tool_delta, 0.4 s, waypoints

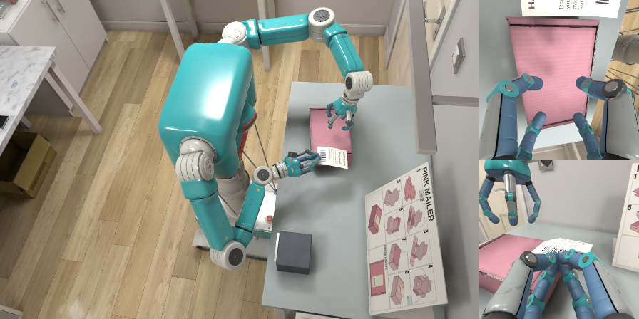R 128 1222 741, 94 8 34, 17 74 -65, 0, tips 0 -7 122, 7 0 122, 0 6 123, -7 0 123. L 214 1198 878, -24 97 1, -73 -17 -66, 57, tips 0 36 123, 35 0 123, 0 -34 123, -36 0 123. Base. Camera 2160, -11 85 52, 99 12 0

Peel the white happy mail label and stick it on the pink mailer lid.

R440441550501497500501t500505497i490500494m500487492r512500493 L504499498500500500505t500501500i502500501m500496500r498500500 B500500500
